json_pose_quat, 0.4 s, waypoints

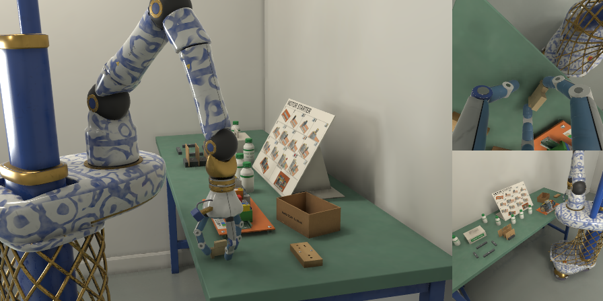R 82 -392 26, 0 0 -100, 41 91 0, 51, tips 0 -25 147, 32 19 147, -32 19 147. Base. Camera -665 -1111 516, 71 67 -24, 68 -73 -2
{"arm": {"position": [0.082, -0.392, 0.026], "rotation": [0.002, -0.211, -0.977, 0.001], "gripper": 0.051, "thumb": [0.000, -0.025, 0.147], "index": [0.032, 0.019, 0.147], "middle": [-0.032, 0.019, 0.147]}, "base": [0.000, 0.000, 0.000]}

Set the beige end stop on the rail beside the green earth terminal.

{"arm": {"rotation": [-0.003, -0.212, -0.977, -0.004], "gripper": 0.044, "thumb": [0.000, -0.023, 0.146], "index": [0.029, 0.017, 0.146], "middle": [-0.028, 0.017, 0.147]}, "base": [0.000, 0.001, 0.000]}
